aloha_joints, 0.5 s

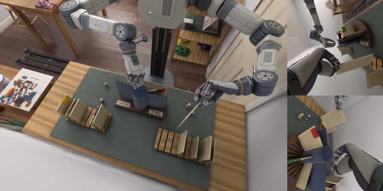R joints 89 30 -83 107 55 -67 21, 587 -20 1113, 35 -19 -92, 59 81 6, 16, tips 15 32 124, 24 62 125, 6 62 125, -10 40 66, -21 39 59. L joints 74 64 -68 81 146 -63 -141, 627 281 1150, 74 -49 -47, 52 85 -6, 0, tips 15 -38 125, 25 -52 126, 6 -53 125, -10 -43 56, -22 -42 51. Torso joints 756. Base. Camera 910 128 1678, -43 -13 -89, -27 96 -1
[1.292, 1.120, -1.194, 1.407, 2.555, -1.092, -2.469, 0.00, 0.015, -0.038, 0.125, 0.025, -0.052, 0.126, 0.006, -0.053, 0.125, -0.010, -0.043, 0.056, -0.022, -0.042, 0.051, 1.549, 0.532, -1.442, 1.865, 0.962, -1.168, 0.359, 0.16, 0.015, 0.032, 0.124, 0.024, 0.062, 0.125, 0.006, 0.062, 0.125, -0.010, 0.040, 0.066, -0.021, 0.039, 0.059, 0.756, 0.000, 0.000, 0.000]

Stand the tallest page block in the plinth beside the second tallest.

[1.071, 1.120, -0.881, 1.306, 2.534, -1.597, -2.632, 0.01, 0.017, -0.056, 0.118, 0.022, -0.042, 0.122, 0.005, -0.046, 0.122, -0.011, -0.043, 0.056, -0.021, -0.041, 0.051, 1.504, 0.811, -1.415, 1.731, 1.378, -0.906, -0.342, 0.16, 0.015, 0.032, 0.124, 0.024, 0.062, 0.125, 0.006, 0.062, 0.125, -0.010, 0.040, 0.066, -0.021, 0.039, 0.059, 0.756, 0.000, 0.000, 0.000]
